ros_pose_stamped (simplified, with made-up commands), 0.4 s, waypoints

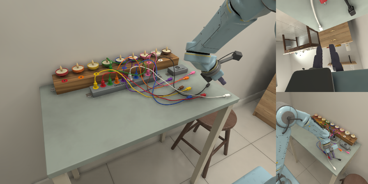R 447 -150 879, -18 -71 -68, 96 -28 4, 18. Base. Camera 91 419 1244, 71 -38 -60, -45 -89 2
pose: {position: {x: 0.4465, y: -0.1503, z: 0.8791}, orientation: {x: 0.738, y: 0.545, z: -0.308, w: 0.254}}
gripper: {position: 0.0178}
base: {forward: 0.0000, left: 0.0000, turn_left: 0.000}

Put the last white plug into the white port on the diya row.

pose: {position: {x: 0.4356, y: -0.1686, z: 0.8347}, orientation: {x: 0.710, y: 0.561, z: -0.331, w: 0.266}}
base: {forward: -0.0002, left: 0.0000, turn_left: 0.000}
